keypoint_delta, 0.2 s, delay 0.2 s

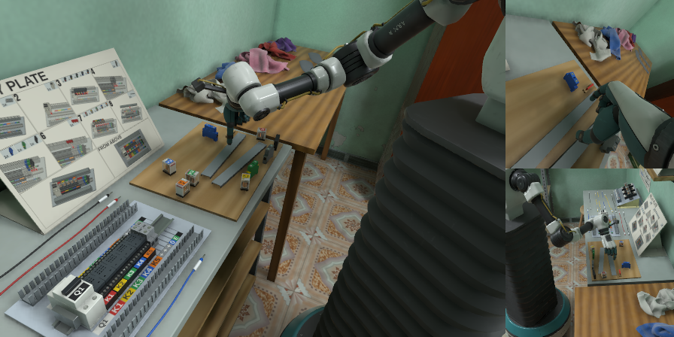R -15 462 830, 0 100 0, -2 0 100, 47, tips 15 4 124, 15 89 125, 7 44 74, -10 40 66, -22 40 59. Base. Camera 1322, 6 57 82, 99 -11 0

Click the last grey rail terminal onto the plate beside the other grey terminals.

R499501500500499496500499505t500499500i500500500m500500500r500500500l500500499 B579570371
